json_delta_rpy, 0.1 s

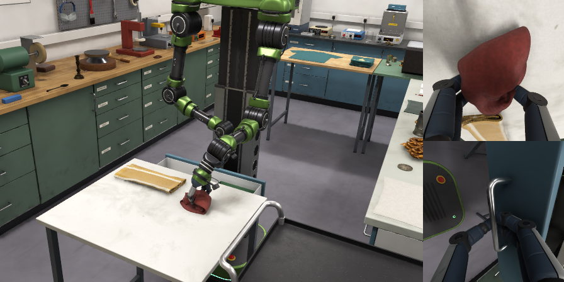R 186 26 37, 58 -1 -81, 81 -1 58, 0, tips 0 -3 143, 12 2 144, -12 2 144. L 599 147 144, 0 -18 -98, 96 -27 5, 21, tips 0 17 145, 12 -24 145, -12 -18 147. Base. Camera 1844 827 1045, -82 -41 -41, -46 88 4

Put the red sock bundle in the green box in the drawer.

{"right": {"position": {"x": -10.0, "y": -0.3, "z": -0.1}, "rotation": {"roll": 0.2, "pitch": 1.3, "yaw": 0.0}}}
